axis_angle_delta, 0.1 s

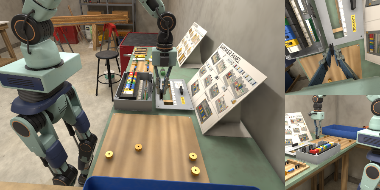R 531 72 114, 1 0 -100, 99 15 1, 12. Base. Camera 580 -583 486, -17 83 -53, 98 21 1

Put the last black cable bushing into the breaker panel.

position: -3.4 4.0 0.7; rotation: 0.39 0.92 0.09 0.4; gripper: 0.0
